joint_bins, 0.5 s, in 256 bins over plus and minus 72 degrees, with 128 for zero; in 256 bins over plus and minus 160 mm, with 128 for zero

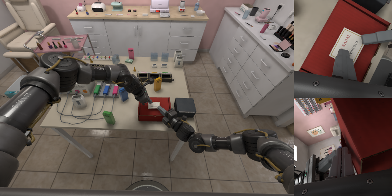R joints 42 28 -105 84 45 -12 -30, 575 -69 91, 80 58 -14, -17 0 -99, 0. L joints 83 9 -117 71 -32 6 -97, 608 -10 115, 14 -47 -87, -96 -28 0, 0. Torso joints 892. Base. Camera 126 1 742, 63 1 -78, 2 -100 0

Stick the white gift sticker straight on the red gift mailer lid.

128 128 128 128 128 128 128 0 123 123 126 119 129 129 126 1 128 128 128 128
